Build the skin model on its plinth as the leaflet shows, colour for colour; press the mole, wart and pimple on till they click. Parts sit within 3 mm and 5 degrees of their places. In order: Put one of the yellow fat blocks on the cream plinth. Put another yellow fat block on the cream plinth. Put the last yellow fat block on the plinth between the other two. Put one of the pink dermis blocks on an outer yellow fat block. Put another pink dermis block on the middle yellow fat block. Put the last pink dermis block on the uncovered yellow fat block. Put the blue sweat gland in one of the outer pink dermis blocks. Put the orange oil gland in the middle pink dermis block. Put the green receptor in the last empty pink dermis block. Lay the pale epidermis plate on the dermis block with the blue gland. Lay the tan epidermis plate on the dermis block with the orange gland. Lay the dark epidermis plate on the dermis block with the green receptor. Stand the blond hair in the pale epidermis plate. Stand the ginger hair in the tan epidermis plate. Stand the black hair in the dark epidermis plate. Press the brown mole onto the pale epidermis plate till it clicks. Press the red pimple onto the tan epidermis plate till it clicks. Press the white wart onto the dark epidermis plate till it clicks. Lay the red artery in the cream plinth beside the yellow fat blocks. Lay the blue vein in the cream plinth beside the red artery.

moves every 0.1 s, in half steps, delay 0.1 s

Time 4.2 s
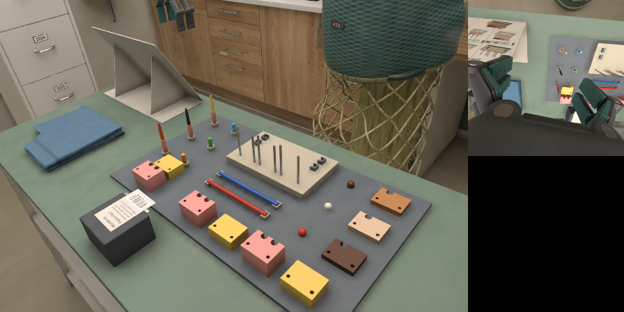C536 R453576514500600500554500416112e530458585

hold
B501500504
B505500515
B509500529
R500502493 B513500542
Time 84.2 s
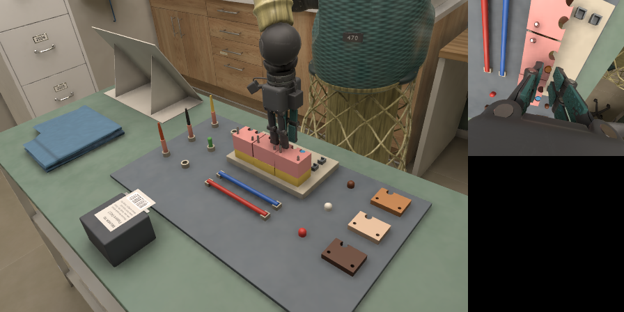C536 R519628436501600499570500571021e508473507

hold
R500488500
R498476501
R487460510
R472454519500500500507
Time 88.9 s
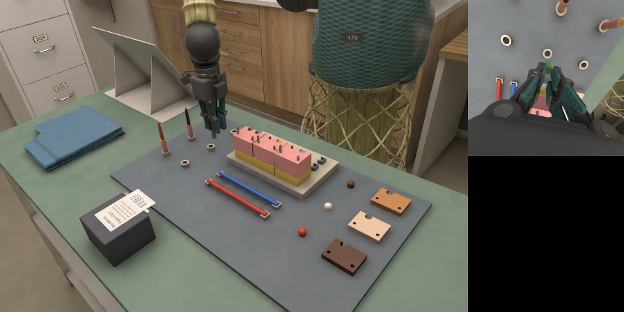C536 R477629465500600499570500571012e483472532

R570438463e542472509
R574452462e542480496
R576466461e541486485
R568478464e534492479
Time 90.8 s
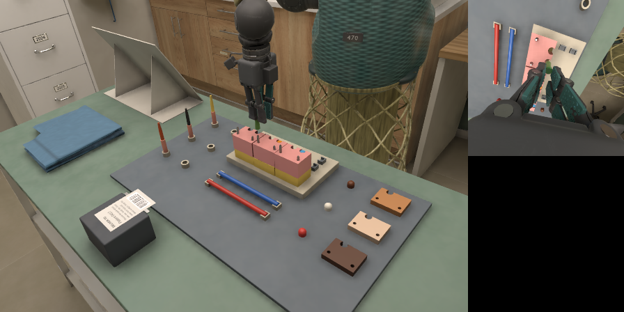C536 R506617449500600500570500571012e501465524

R500518500
R501520502
R501522502
R500528500
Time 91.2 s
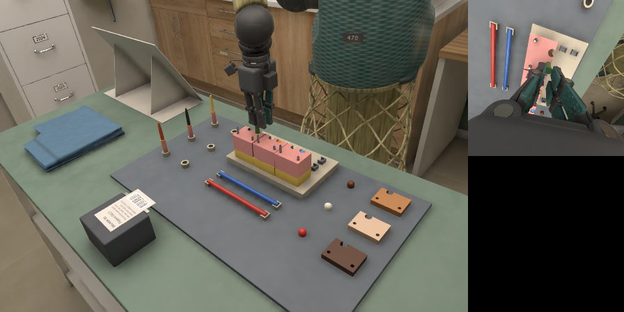C536 R506622449500600500570500571012e501468521

R502532499
R502526499
R500516500
hold
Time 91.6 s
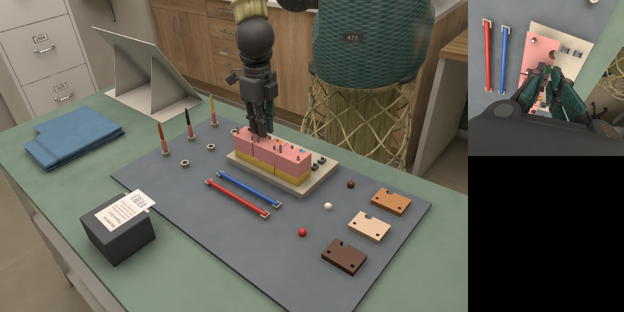C536 R506627449500600500570500571012e501470517

hold
hold
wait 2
R500500500500500500510
R500500500500500500509
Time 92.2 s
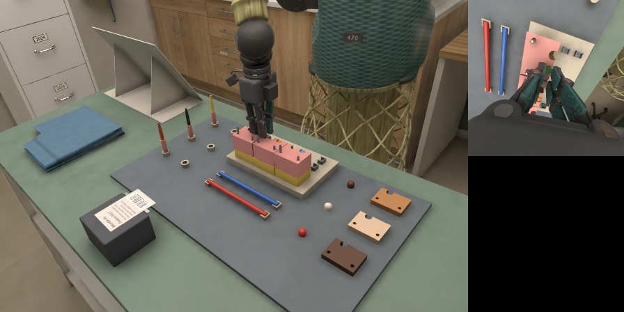C536 R506628449500600500570500571012e501470516

hold
hold
hold
hold
R502486499
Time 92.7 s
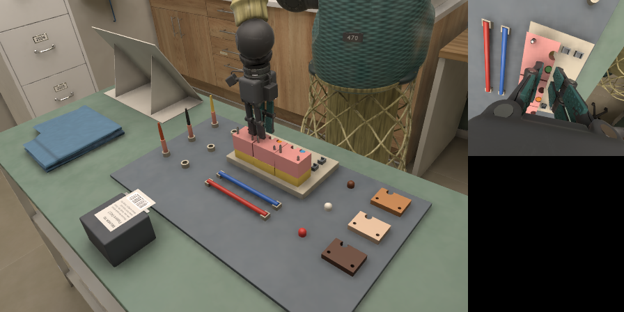C536 R506628449500600500570500571021e501470516

R505472496
R515458484
R530456463500500500540
R547472440500500500540
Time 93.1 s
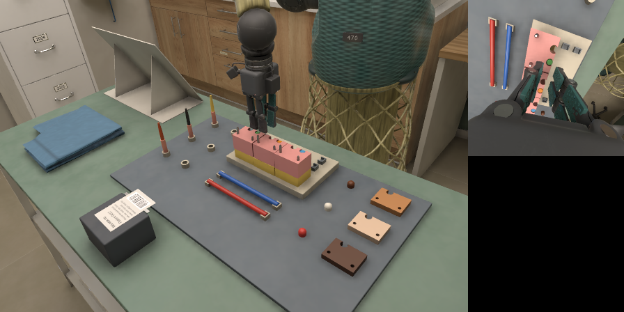C536 R508621447500600500570500571021e501468519

R560492423500500500540
R565500417500500500534
R567502415
R567508415
